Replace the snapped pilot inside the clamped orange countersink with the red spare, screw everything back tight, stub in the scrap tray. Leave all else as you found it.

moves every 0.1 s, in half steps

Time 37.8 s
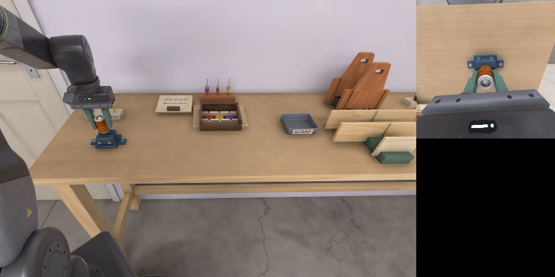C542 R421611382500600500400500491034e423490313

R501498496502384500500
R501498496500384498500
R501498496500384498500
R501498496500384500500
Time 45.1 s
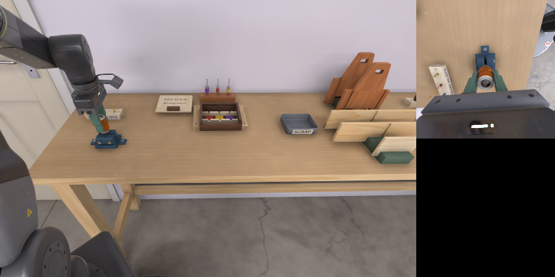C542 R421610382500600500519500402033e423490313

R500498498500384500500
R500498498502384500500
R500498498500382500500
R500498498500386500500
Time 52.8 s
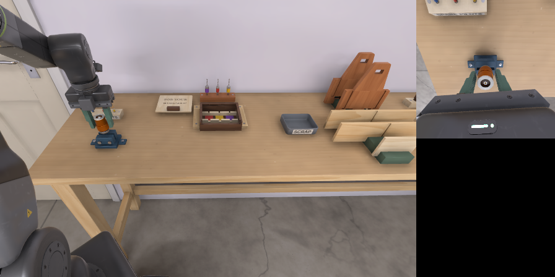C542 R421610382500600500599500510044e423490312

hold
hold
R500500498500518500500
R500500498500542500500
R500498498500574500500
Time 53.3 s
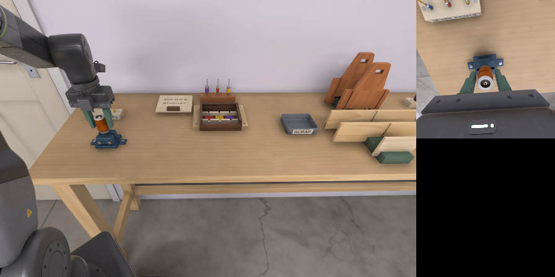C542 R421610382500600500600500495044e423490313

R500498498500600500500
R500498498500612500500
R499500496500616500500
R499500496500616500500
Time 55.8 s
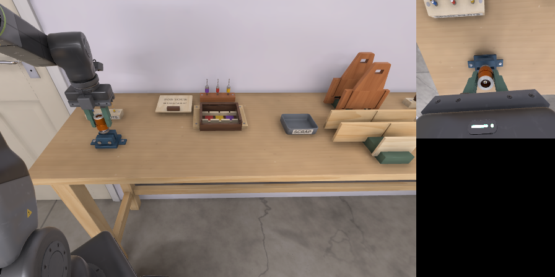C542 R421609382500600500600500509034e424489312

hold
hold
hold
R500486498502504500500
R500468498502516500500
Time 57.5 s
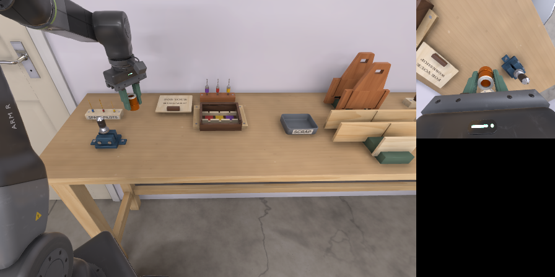C542 R443601398500600500441500419034e432492320

R509578505500612500500
R504584501502608500500
R500576498502582500500
R499562496500552500500
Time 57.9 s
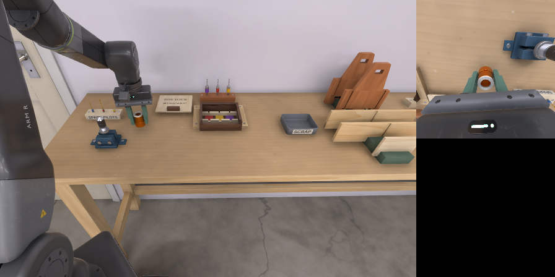C542 R445620399500600500401500487034e432498330

R499542496500526500500
R499526496
hold
R500500498500500500500
hold
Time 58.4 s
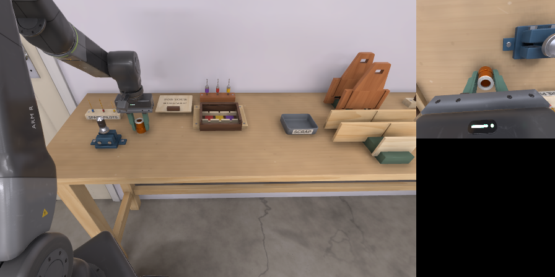C542 R445625398500600500400500494034e432501334

hold
R500500498500500500520
hold
hold
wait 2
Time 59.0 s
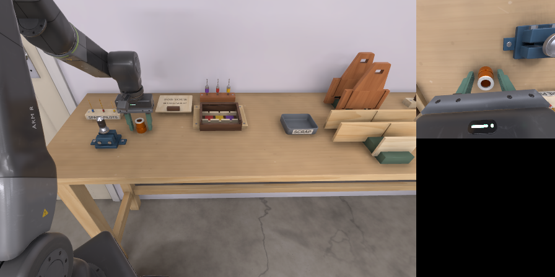C542 R445625398500600500400500494054e432501334

hold
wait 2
R498484498500504500500
R498468498500516500500
R500442498502550500500
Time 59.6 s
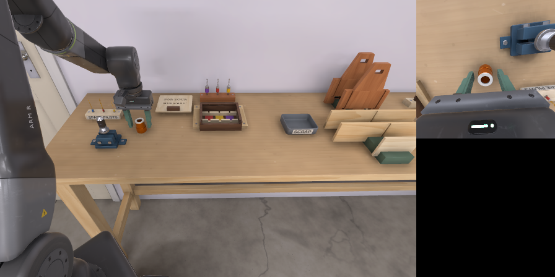C542 R444621398500600500400500505054e432500332

R500422498502584500500
R497412495500600500500
R493412493498606500500
R482422485500608502500
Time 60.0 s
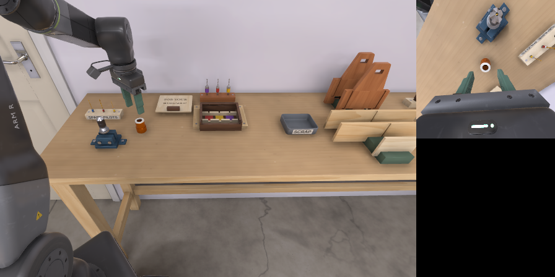C542 R443602398500600500432500573054e432493322

R469434475500606500488
R454450465500600500500
R441464457500596500500
R434476452500594502500
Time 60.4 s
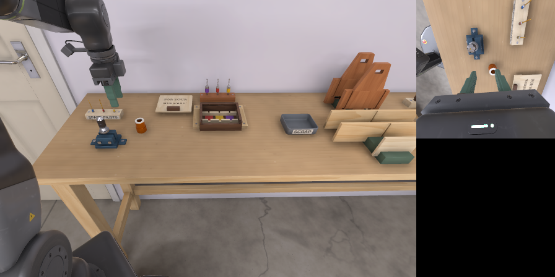C542 R432592390500600500502500600042e429488310

R430488450500592502500
R443510458500596500500
R460536470500600500500
R480560485500600502500
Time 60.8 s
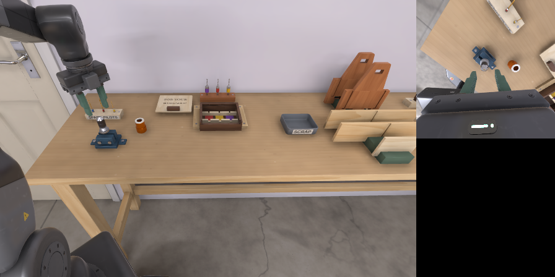C542 R421597382500600500569500572042e426486304

R493572495500592502500
R498558498500558500500
R500536498500522500469
R500516498
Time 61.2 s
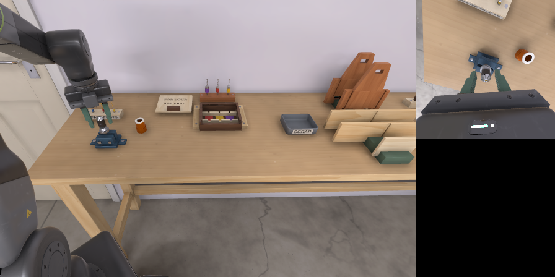C542 R421608382500600500590500543042e424489311

hold
hold
hold
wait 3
R500498498502468500500
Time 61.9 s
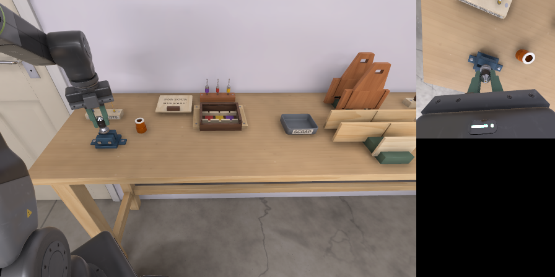C542 R421608382500600500590500543021e424489312

R500498498502432500500
R500498498500408500500
R500498498500392500500
R500498498500384500500
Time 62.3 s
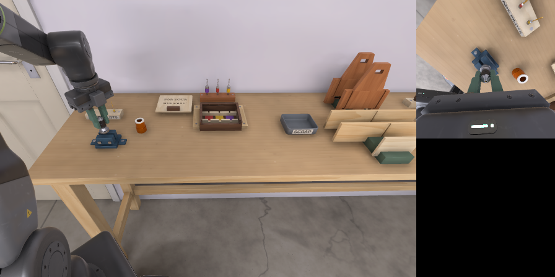C542 R421608382500600500555500584021e424489312

R500498498500384500500
R500498498502384500500
R500498498502384500500
R498498498500384500500
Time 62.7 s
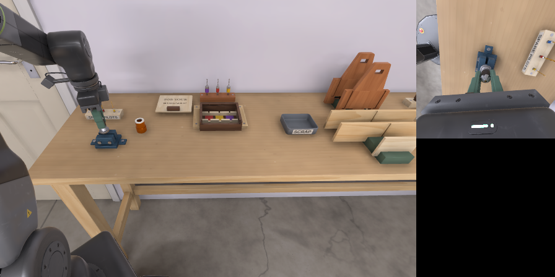C542 R421608382500600500458500591021e424489312

R498498498500384500500
R500498498502384500500
R500498498502384500500
R500498498500384500500
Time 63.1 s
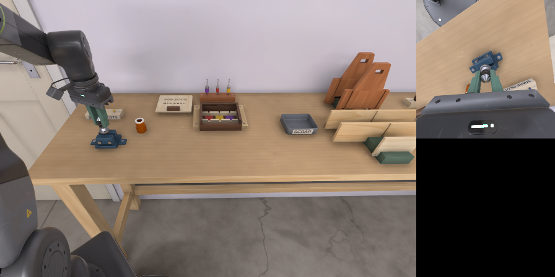C542 R421608382500600500406500535021e424489312

R500498498500384500500
R500498498502382500500
R500498498502382500500
R501498496500384500500
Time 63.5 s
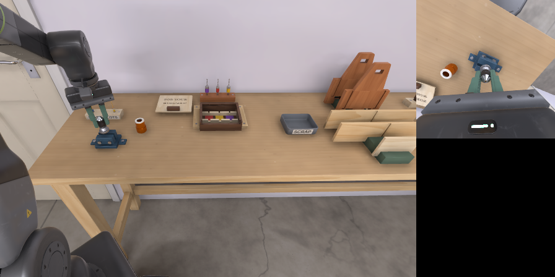C542 R421608382500600500420500439021e424489312

R501498496500384500500
R500498498502384500500
R500498498502384500500
R500498498500384500500
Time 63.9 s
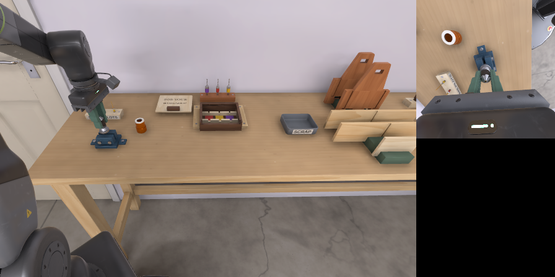C542 R421608382500600500497500400021e424489312

R500498498502384500500
R500498498502384500500
R500498498500384500500
R500498498502384500500
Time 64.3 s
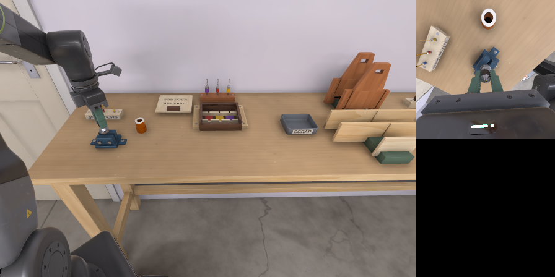C542 R421608382500600500576500435021e424489312

R500498498502386500500
R500498498500402500500
R500498498500424500511
R500498498502456500500
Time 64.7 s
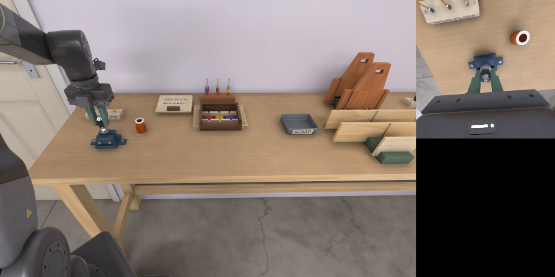C542 R421608382500600500600500503021e424489312

hold
R500498498500498500500
hold
hold
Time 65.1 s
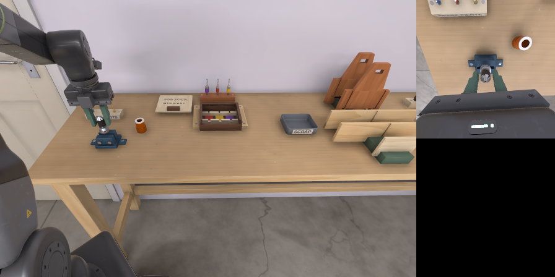C542 R421608382500600500600500510032e424489311

hold
hold
R498498498500532500500
R498498498500566500500
R500500498500590500500
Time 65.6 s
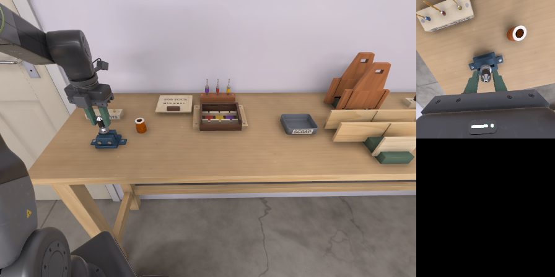C542 R421608382500600500597500476032e424489311

R500500498500608500500
R500498498500616500500
R500498498500616500500
R500498498500616500500
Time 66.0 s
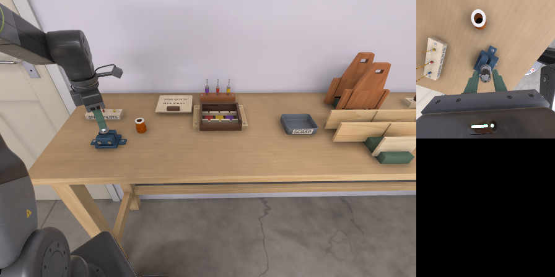C542 R421608382500600500553500415032e424489311

R500500498500616500500
R500500498500616500500
R500498498500616500500
R500498498500616500500
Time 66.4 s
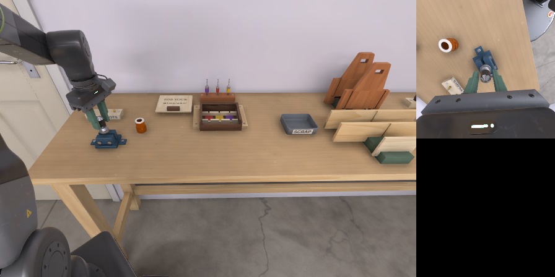C542 R421608382500600500457500410032e424489311

R498498498500616500500
R498500498500616500500
R500500498500616500500
R500498498500616502500
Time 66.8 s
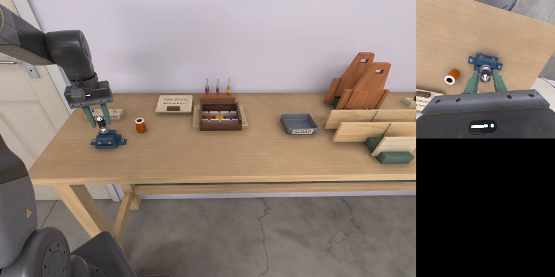C542 R421608382500600500403500476032e424489311

R500498498500616502500
R500498498500616500500
R500500498500616500500
R500500498500616500500
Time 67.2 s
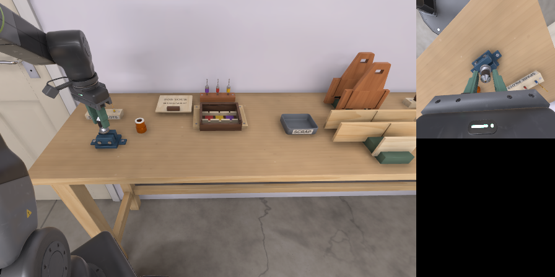C542 R421608382500600500414500552032e424489311

R500498498500616500500
R498498498500616500500
R498498498500616500500
R500498498500616500500
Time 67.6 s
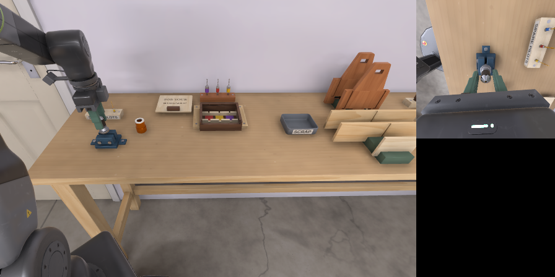C542 R421608382500600500498500600032e424489311

R500500498500616500500
R500500498500616500500
R500498498502614500500
R500498498502598500500
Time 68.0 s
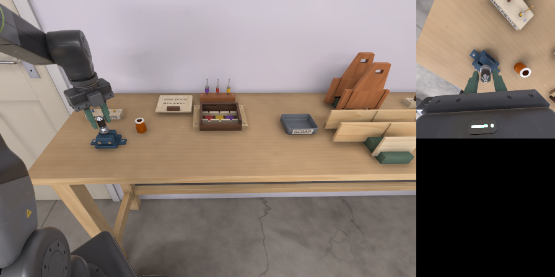C542 R421608382500600500568500573032e424489311

R500498498500578500479
R500500498500544500500
R500500498500514500500
hold
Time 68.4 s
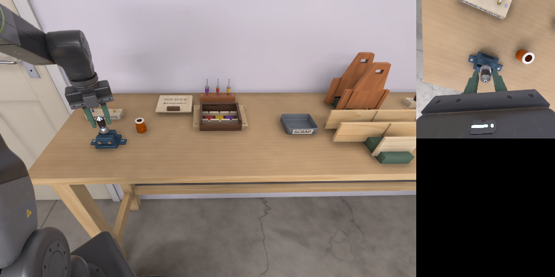C542 R421608382500600500590500543026e424489311

hold
hold
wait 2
R500498498500468500500
R500498498500434500500
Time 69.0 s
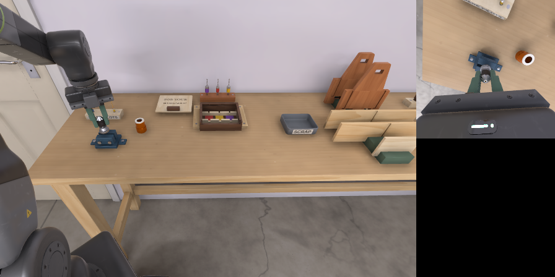C542 R421608382500600500585500552021e424489311

R500498498500408500500
R498498498500392500500
R498498498500386500500
R498498498500384500500
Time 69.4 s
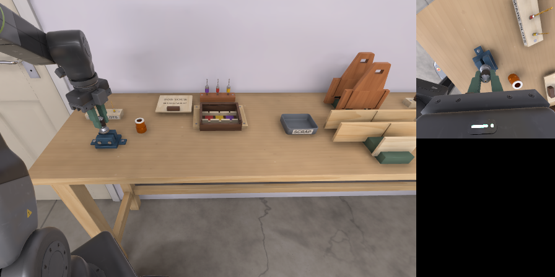C542 R421608382500600500535500594021e424489311

R498498498500384500500
R500498498500384500500
R500498498500384500500
R498498498500384500500
